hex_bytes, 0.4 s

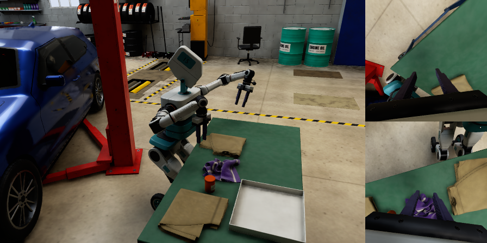R 96 854 1550, 0 100 0, 69 0 72, 45. L 445 853 2129, -29 93 -23, 62 0 -78, 64. Base. Camera 1022, -1 42 91, 100 3 0

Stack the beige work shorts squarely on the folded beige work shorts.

7F780F803800800800A5A80F7EC7F880080080080D800800793
